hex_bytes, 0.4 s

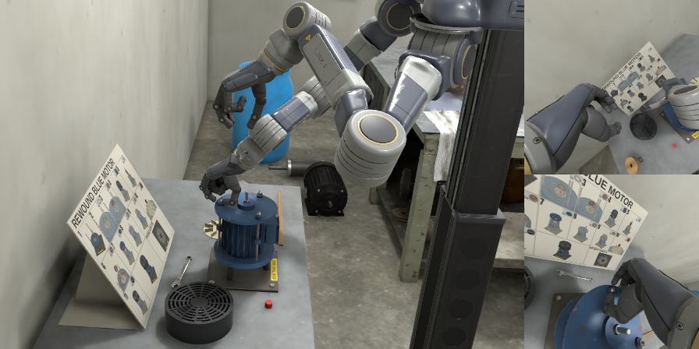R -65 709 1315, 1 100 0, -87 1 49, 8, tips 17 30 106, 18 64 108, 6 43 74, -10 40 66, -21 40 59. L -20 426 1143, -2 100 0, 98 2 -19, 26, tips 15 -27 124, 24 -67 125, 7 -67 125, -10 -40 66, -21 -39 59. Base. Camera 898, 2 43 90, 100 -5 0

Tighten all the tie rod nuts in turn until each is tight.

81180F7FD7FD7E1108E998008008008008008008008008008008008008008008008058017FF800800800B9F800800800800800800800800800800800800800800800800800800
